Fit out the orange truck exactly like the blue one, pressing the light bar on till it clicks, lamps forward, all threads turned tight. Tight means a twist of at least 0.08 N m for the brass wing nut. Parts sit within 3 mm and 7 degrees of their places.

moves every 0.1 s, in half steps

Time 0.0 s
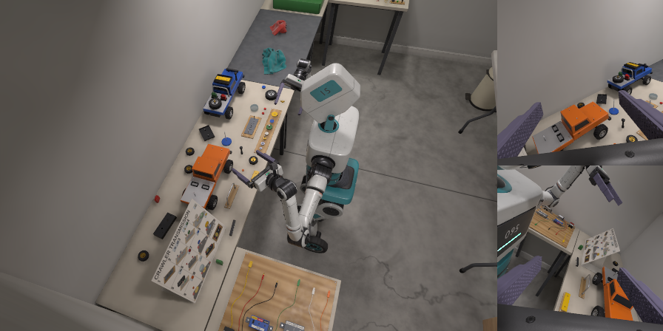C557 R533805535462533414411461524128e576850623 L479784442438530573576499565128e535835373

hold
R498500499
R491504500502504496500
R482510500503508490500
R469516500503512486500
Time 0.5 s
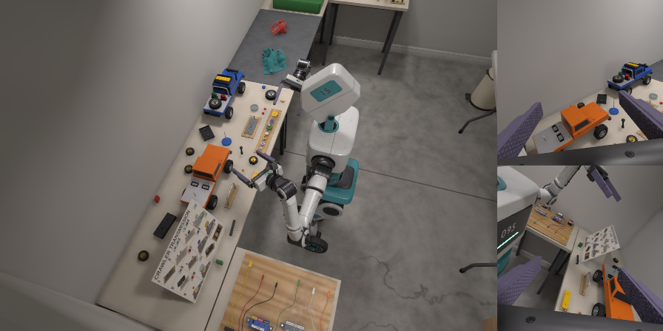C557 R531806535461536415410464526128e576848623 L479784442438530573576499565128e535835373

R456522503502518481500e505474512
R445530509505526476500e511464519
R437538516506532474500e508458515
R430544524505536471500e512458517
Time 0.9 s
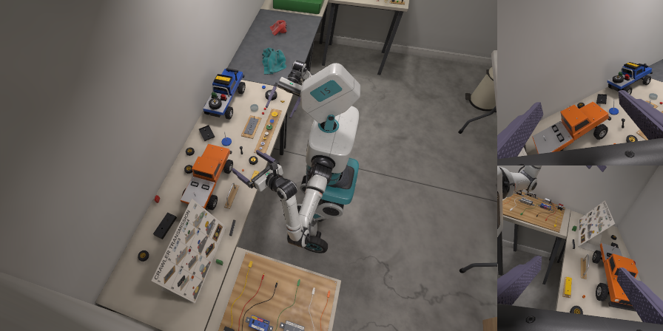C557 R519813537453546424412478541128e577841626 L479784442438530573576499565128e535835373

R427550536505540471500e514454516
R425554548506546474500e522456519
R427556563504550478500e525458517
R434556572503550479500e523460511
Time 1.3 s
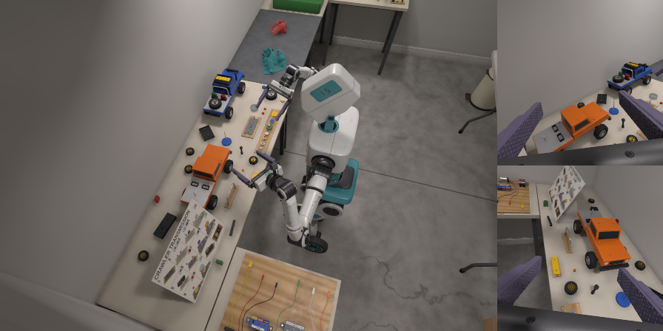C557 R503825547442559444427493568128e581832629 L479784442438530573576499565128e535835373

R439552579502548481500e525464512
R448548584503546486500e526464510
R458542582503542490500e523468507
R468534575502538492500e522476509
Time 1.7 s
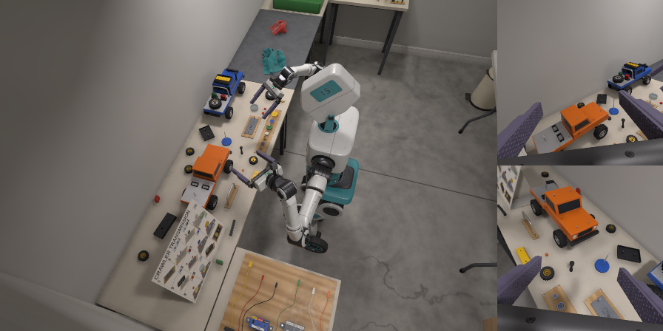C557 R491835565434567467454499589128e586824632 L479784442438530573576499565128e535835373

R477528565501532494500e520482505
R484522550502522496500e513490504
R491512533503514499500e508494502
R497508514e504498502
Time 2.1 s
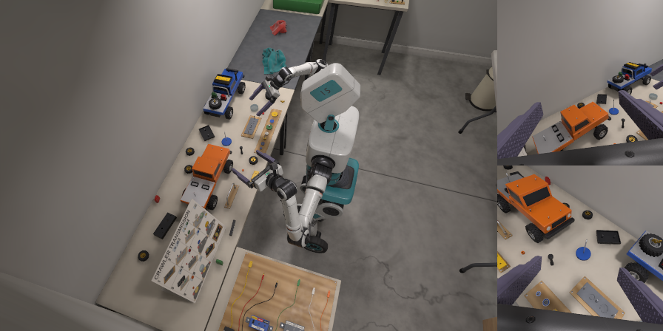C557 R487840577431570480471500596128e589822632 L479784442438530573576499565128e535835373

R499502502500502500500e500498500
R500500500e498500499
Re498500499
hold
B500500502
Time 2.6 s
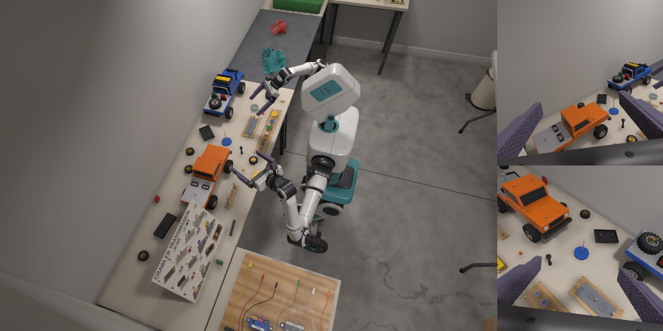C557 R487841577431570480472500596128e589821632 L479784442438530573576499565128e535835373

B499500507
B499500514
B499500522
R499500497 L501500498 B498500529
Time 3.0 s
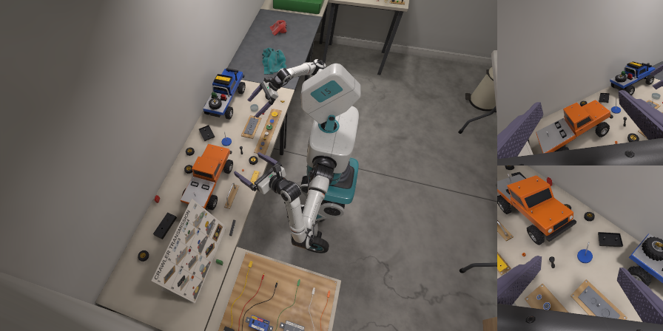C557 R484841572432570477468500595128e584821632 L482784437435530570574499568128e540835370

B497500536
B496500543
B496500550
B496500555
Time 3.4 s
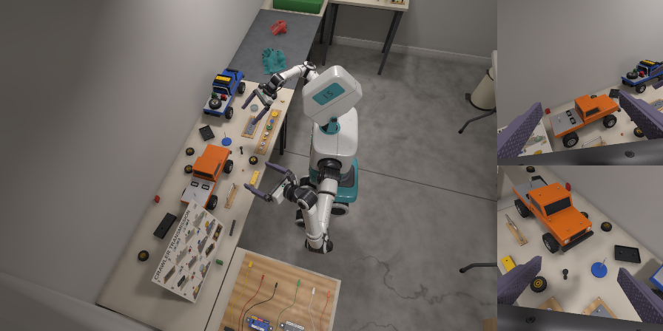C557 R477841556435570469456500590128e568821628 L492784422427530561564499577128e558835364

R498500499 L501500498 B496499560
B495499565
B495500570
B494500573
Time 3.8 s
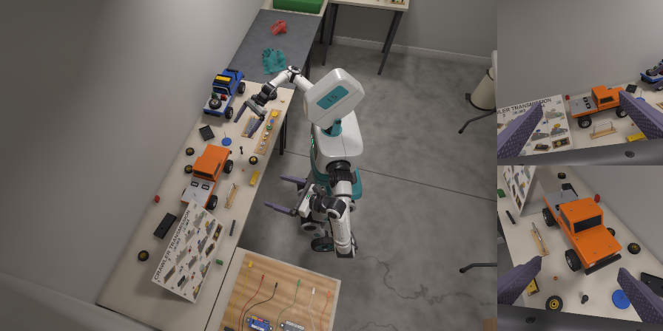C557 R469841531443570456439500579128e544821619 L511784402416529546548499588128e587836358

B494500576
B494500579
L500500500 B494499581
R501500498 B494499581
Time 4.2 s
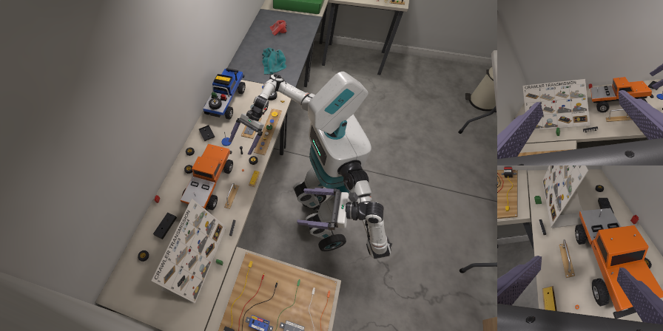C557 R467841498455570444422500562128e518821602 L539784383408529524525499597128e623836359

B494499581
B494500581
B494500580
B494500578
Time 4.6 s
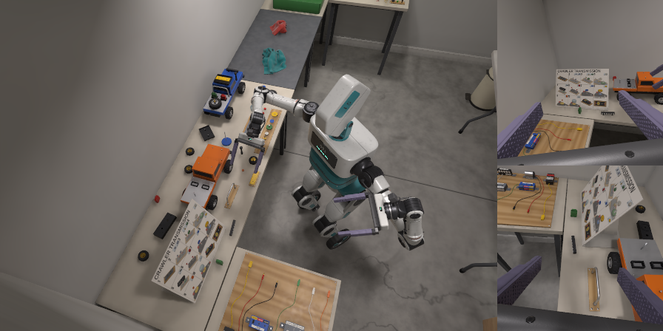C557 R472841468469570436410500544128e497821578 L567784372404529503503499600128e659836369

B494499576
B494499573
B495500569
B495500564
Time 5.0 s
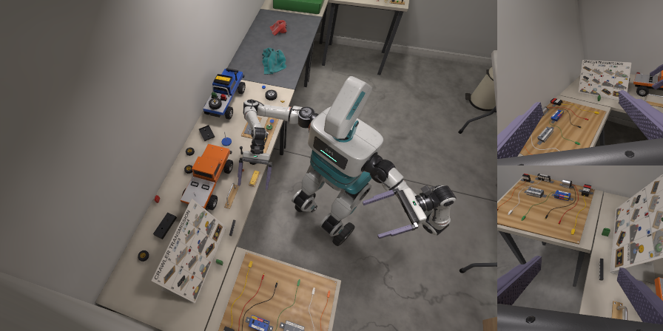C557 R484841440484570430402500522128e483821553 L599784369406529481480499598128e689836386

B496500560
R499500502 B496500554
B496500548
R499500502 L498500499 B497500542
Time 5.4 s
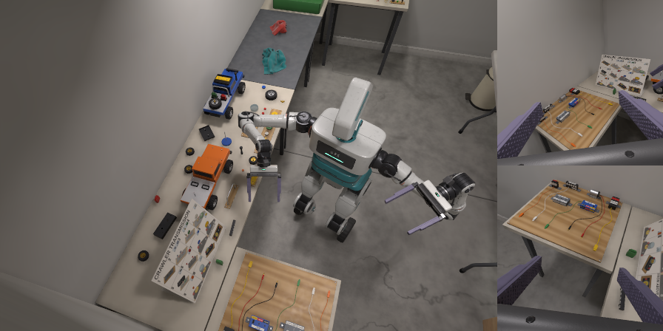C557 R500841418498570428400500502128e477821532 L626784371412529463461499592128e708836403

B498500535
B498500528
B498500521
R499500502 L497500501 B499500513
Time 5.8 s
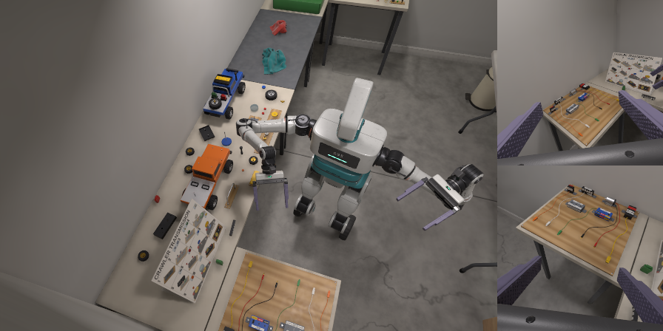C557 R508841409505570428400500493128e475821521 L638784373416529455453499588128e717835413

R497500501 B500500506
R497500501 B504500497
B513499485
B524499473
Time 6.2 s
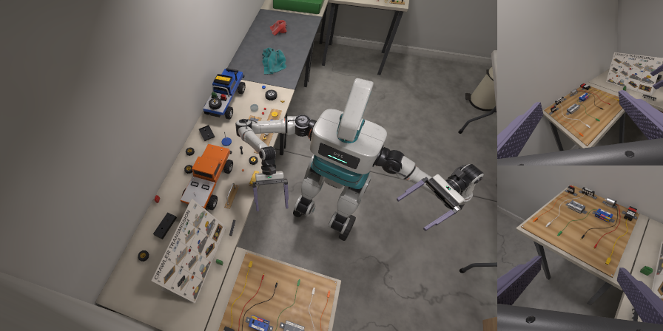C557 R506840409504570428400500494128e474821520 L636784372415529456454499589128e715835410

L494502495 B534499462
R496502498 B543498452
L496500498 B551497443
B557497436
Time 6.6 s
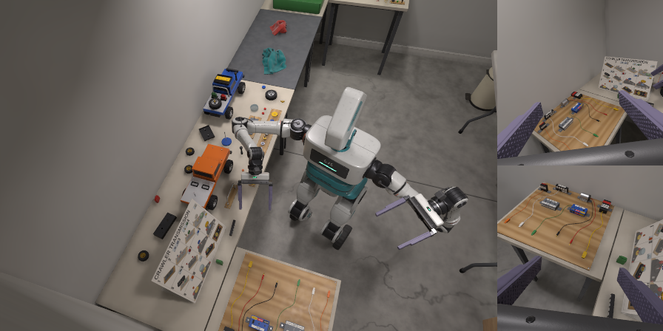C557 R483840410494570428400500508128e467821525 L606784354410529468467499594128e690835381

B561496430
R499502502 B564496427
B565496426
B564496427
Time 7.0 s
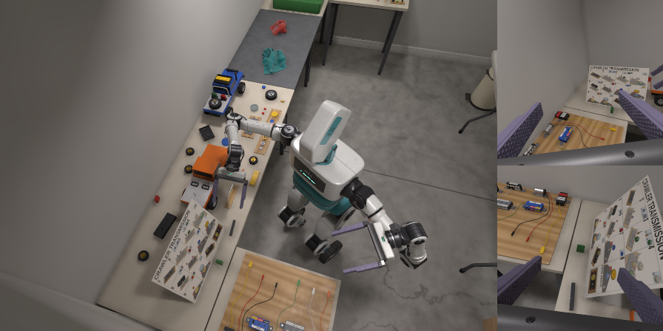C557 R449841418478570432405500530128e460822534 L556784336405530489489499599128e645835344

B561495430
B557496435
B552497442
R501498498 B545498450
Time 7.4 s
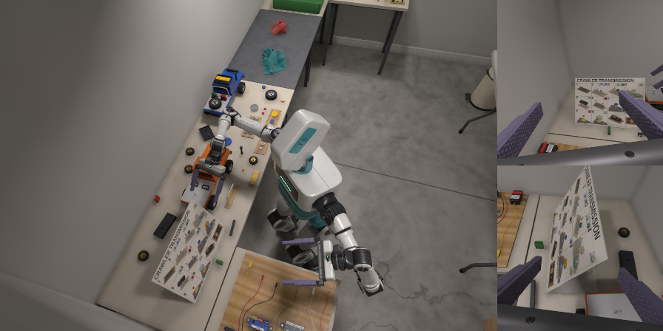C557 R420841432465570437413500549128e454822543 L508784330405530509509499600128e597835319

B536498459
B525499470
L505498503 B515500482
R504498497 L509498500
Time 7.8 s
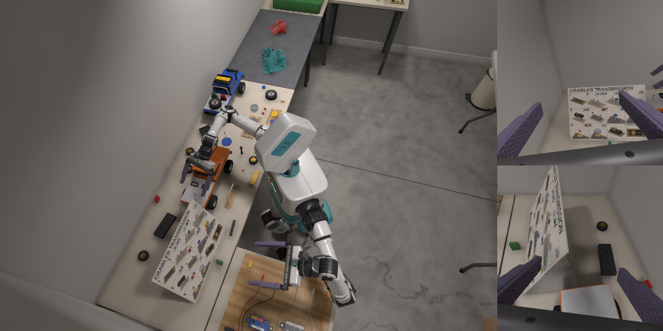C557 R407841440459570441418500557128e452822548 L485784330406530518519499598128e572835311

hold
L503500499
hold
hold
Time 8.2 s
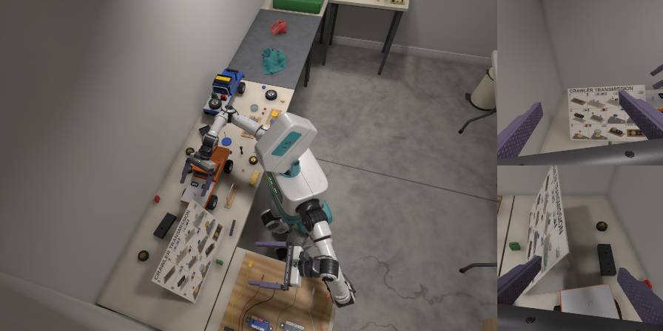C557 R407841440459570441418500557128e452822547 L486784330406529518518499598128e573835311

hold
hold
R500480500500500500460
R498454499500500500460
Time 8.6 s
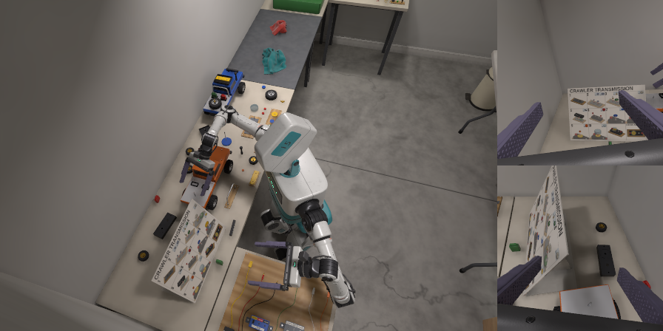C557 R407838440459570441418500557128e451821547 L486784330406530518518499598128e572835311

R493426501500504500460
R482404505500508500500
R464396509500516500500
R444400515499526502460
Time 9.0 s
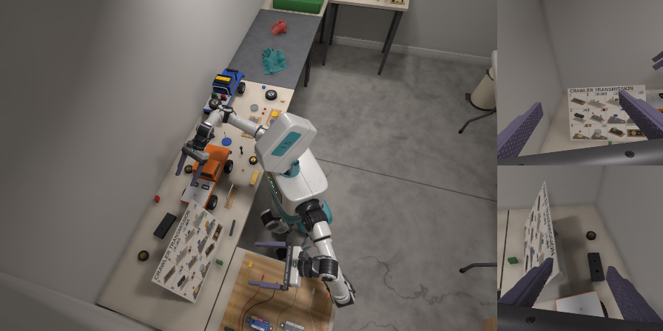C557 R401817441454570445424500564079e447813540 L486784330406530518518499598128e572835311

R421414521498538504472
R404432529498548504500
R390456533499554502500
R383476534498556504500
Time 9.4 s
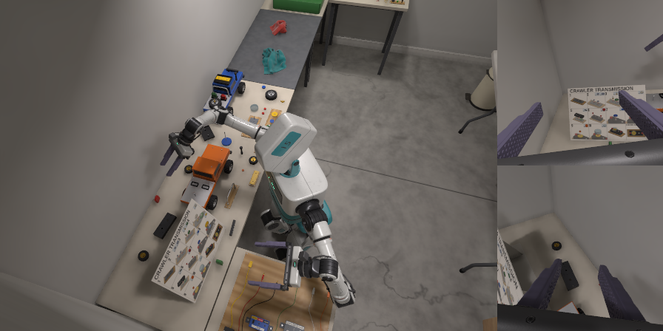C557 R380803448437569465452500588062e443804529 L486784330406530518518499598128e572835311

R382496536498558504500e487474449
R383510539500558504500
R386526538499556506500
R394548535499554506500
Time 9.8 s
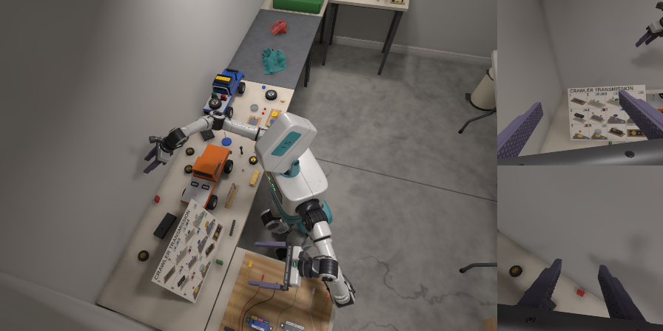C557 R355807456426567494492500600062e440799516 L486784330406530518518499598128e572835311

R410574530500546504500
R428592525500536504500
R449606518501526503500
R468616511501516503500
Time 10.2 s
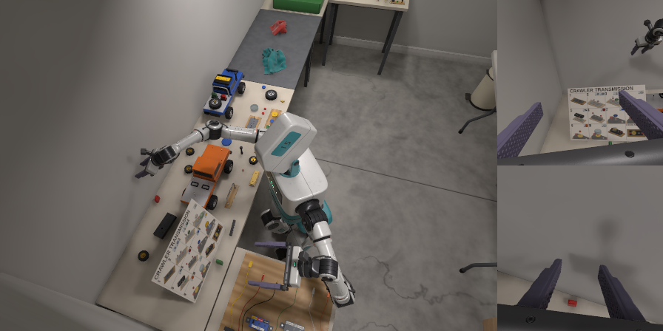C557 R341827461426566513518500598062e437806507 L486784330406530518518499598128e572835311

R485620504
R495618502501502503500
R499618502
R500618500
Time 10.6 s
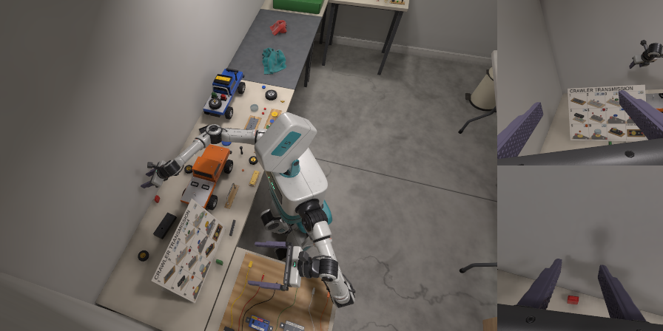C557 R340854461426565515520500598062e435818510 L486784330406530518519499598128e572835311

R500618500
R500616500
R501612498
R501604498
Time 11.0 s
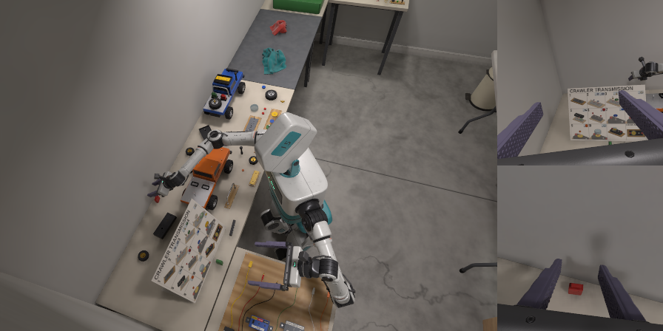C557 R340879461426565515519500598062e436830510 L486784330406530518518499598128e572835311

R500580500
R500552500
R500524500e499502497
hold
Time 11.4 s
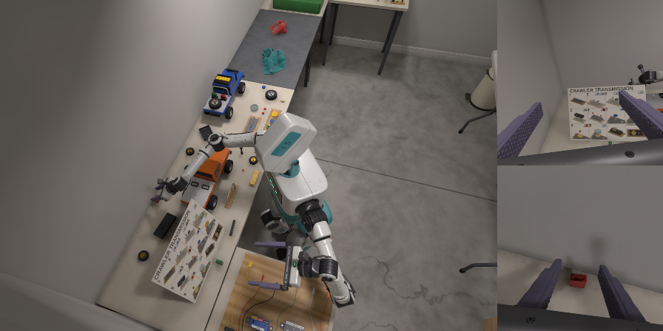C557 R340889461426565515519500598062e436835509 L486784330406530518518499598128e572835311

R500498500
hold
R504500500499500497485
R520502505500500500500
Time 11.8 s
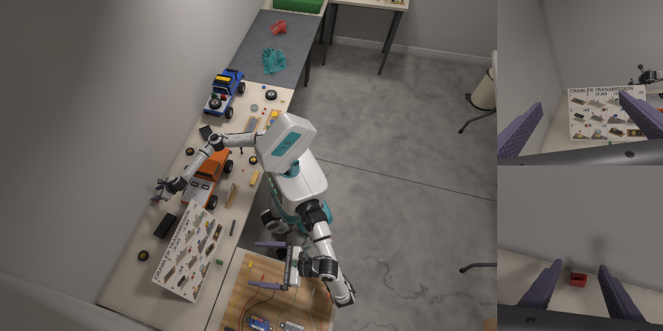C557 R340889461426566515519500598062e436835510 L486784330406530518518499598128e572835311

R539502512
R553506515
R553508515
R527510509
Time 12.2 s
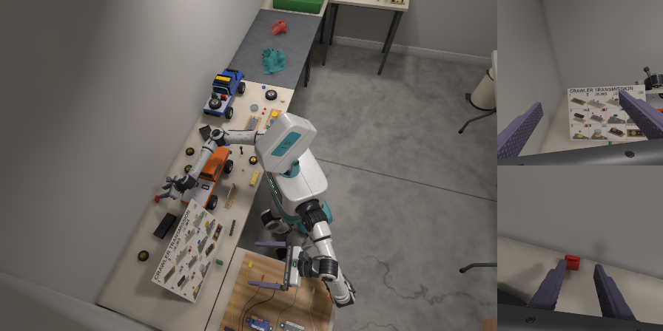C557 R351890464425565514519500598047e438835518 L486784330406530518519499598128e572835311

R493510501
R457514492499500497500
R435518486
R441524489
